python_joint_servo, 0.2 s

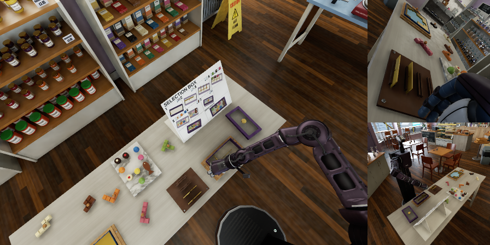R joints 95 36 -137 97 -9 0 98, 504 -73 90, 8 13 -99, 50 85 15, 15, tips 13 25 105, 20 53 105, 5 53 105, -8 34 55, -18 33 50. Torso joints 770. Base. Camera 472 106 1008, 34 -27 -90, -72 -69 -6
arm.servo_j([1.662, 0.634, -2.395, 1.693, -0.164, 0.001, 1.716])
arm.gripper.move(0.015)
arm.move_thumb(0.013, 0.025, 0.105)
arm.move_index(0.020, 0.053, 0.105)
arm.move_middle(0.005, 0.053, 0.105)
arm.move_ring(-0.008, 0.034, 0.055)
arm.move_little(-0.018, 0.033, 0.050)
torso.move(0.770)
base.move(0.000, 0.000, 0.000)

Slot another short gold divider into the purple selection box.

arm.servo_j([1.681, 0.545, -2.424, 1.773, -0.047, -0.252, 1.799])
arm.move_middle(0.006, 0.054, 0.105)
arm.move_ring(-0.008, 0.034, 0.054)
arm.move_little(-0.017, 0.033, 0.049)
